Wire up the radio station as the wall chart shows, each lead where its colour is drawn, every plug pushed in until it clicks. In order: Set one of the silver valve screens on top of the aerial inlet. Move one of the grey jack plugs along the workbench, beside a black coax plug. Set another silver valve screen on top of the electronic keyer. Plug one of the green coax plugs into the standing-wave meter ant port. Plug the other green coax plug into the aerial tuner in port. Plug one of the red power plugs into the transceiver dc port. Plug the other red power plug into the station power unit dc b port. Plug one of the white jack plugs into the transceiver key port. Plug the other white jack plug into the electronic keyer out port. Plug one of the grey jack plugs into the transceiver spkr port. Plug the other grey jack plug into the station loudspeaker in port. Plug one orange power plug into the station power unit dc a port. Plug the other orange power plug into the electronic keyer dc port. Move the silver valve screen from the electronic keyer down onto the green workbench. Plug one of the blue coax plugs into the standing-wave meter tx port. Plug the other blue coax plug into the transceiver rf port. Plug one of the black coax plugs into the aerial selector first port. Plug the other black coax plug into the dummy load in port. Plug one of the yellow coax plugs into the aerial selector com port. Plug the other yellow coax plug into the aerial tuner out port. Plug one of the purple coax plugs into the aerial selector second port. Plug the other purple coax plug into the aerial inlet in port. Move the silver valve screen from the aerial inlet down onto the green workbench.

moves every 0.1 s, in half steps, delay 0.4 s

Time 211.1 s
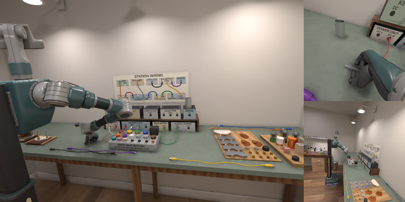C513 R365636510454589506514500599012t517528606i517566608m506544574r490541566l478539559e455558459

R498500499
R498502499
R498504499
Rt500503500i500497500
Rt500505500i500495500
hold
Ri501495500
Ri501495500
Ri501495500
Rt499502500i500495500
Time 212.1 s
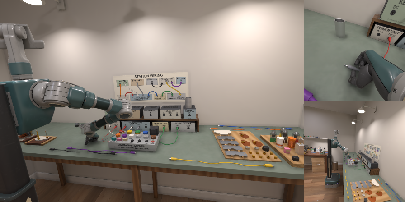C513 R365637510454589506514500599007t518531606i518563608m506544574r490541566l478539559e454558459

Ri499500500
R499504497t500508496i501492495m500500499r500500499
R499504497t502518489i504483488m500500497r500500497l501500498
Rt503524484i505477482
Rt503523485i505478484m500500497r500500497l501500497
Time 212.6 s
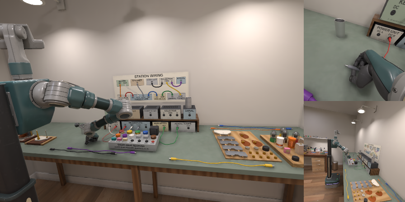C513 R365637511454589507514500599002t518533606i518557608m506544574r490541566l478539559e454558459

Rt503524484i505477483m500500497r500500497
Rm500500497l500500498
Rm500500497r500500497l500500498
R498496499
R498478499500502500500m500500497r500501497l500501498
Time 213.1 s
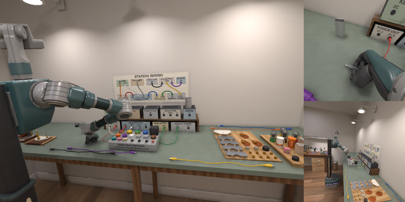C513 R365637510454589507514500599000t518536605i519556607m506544571r490541563l479539557e454559459

R498456499498506499500t503522484i505478483m500500497l500501498
R501430498496514499500t502519488i504481487m500500497r500501497l500501498e512466508
R504412499496524499500t502514491i503484490m500500497l500501498e511460512
R511400500496532501500t502512493i503487492m500500497r499501498l500501498e511456512
R515394501493534502500t502515491i503485490m500501498e511454510
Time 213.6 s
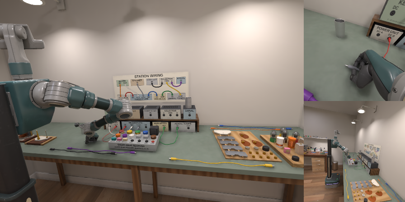C513 R365635511454589507514500599000t518536606i519556608m506544567r490541559l479540554e455558459

R520392503493536502500t502517489i504483488r499501499e511452510
R527392503493536502500t503520487i505481486m500501500r500501500e510452508
R532394505493534502500t503522485i505479484e513448505
R538396507493534502500t504524483i506477482m500500501e515446501
R545398510492534504500e517446493
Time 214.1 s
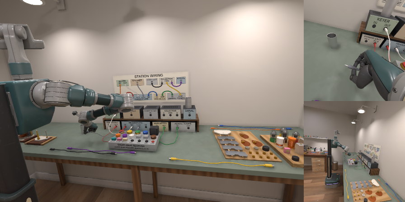C513 R367613511456589513535504594000t518536606i519556608m506544562r490542556l478542551e457548461

R552402510492534504500e522446486
R558406510494534504500i506477481e522450480
R562412511494534504500e526452475
R567416513496532505500e526456469
R573422515496532505500t503523484i505478483e527462465
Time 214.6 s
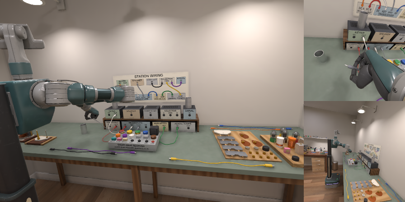C513 R377587513459589520561510578000t518536606i519556608m506545562r490543556l478542550e461535462

R579426515498532506500t502519488i504481487m500501499r500501499l500501500
R584432515500532506500t502515491i504485490m500501498r500501498l500501499
R588442516502532507500t501511494i502488493
R591452517502532507500m500499500r499500500
R597472519500532506500r500500501l500500501e522492455
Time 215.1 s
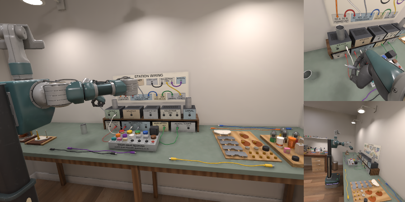C513 R394565517462589527580517557000t518536606i519556608m506545563r490543556l478542550e467523455

R602492519498532506500e520494456
R597520519494530504500
R586544520494528504500t504512493m500500501l501499500
R566572523492528504500
R548588527494528504500t505513492i498488492
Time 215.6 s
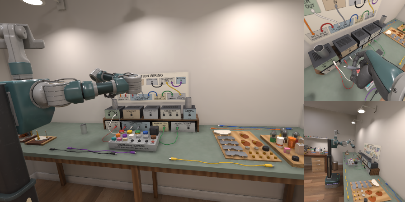C513 R418552522466586538592522532000t516535606i523555608m506545561r490543555l478543550e473519444

R529598532496528505500
R519602530499528504500t504516489i499486490e486536527
R513602530499528504500t503519488i503484489e482536532
R510600531501526504500t503521487i504482487e480536533
R507592528501524504500t503523485i504480485e478540533
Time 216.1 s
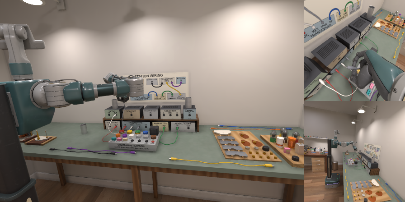C513 R439565529472587540596528507000t517535606i522555608m506545562r490544556l478542550e475524440

R504580525501520503500t503525483i505478483e479534529
R502562520501514503500
R502544513501510503500t503522485i505480485
R500524506t502518488i504483488m500501499
Rt502514491i503486491m500501498r499501499l500501499
